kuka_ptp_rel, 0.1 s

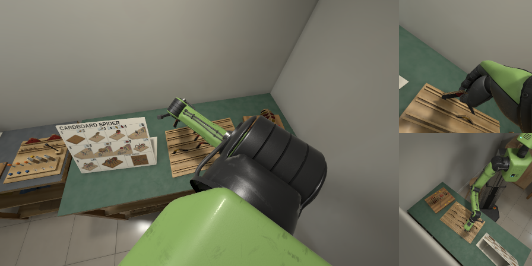R joints 6 27 94 -74 44, 501 -390 201, -3 -3 -100, 75 -66 0, 1, tips 14 37 124, 24 53 125, 6 54 125, -10 42 56. Torso joints 932. Base. Head -52 58. Camera 94 -54 873, 33 -42 -85, -79 -62 0

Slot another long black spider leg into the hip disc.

PTP_REL {A1 0.04, A2 0.03, A3 0.03, A4 -0.08, A5 -0.02}
GRIP(0.0)
SET_base({forward 0.0, left 0.0, turn_left -2.97})
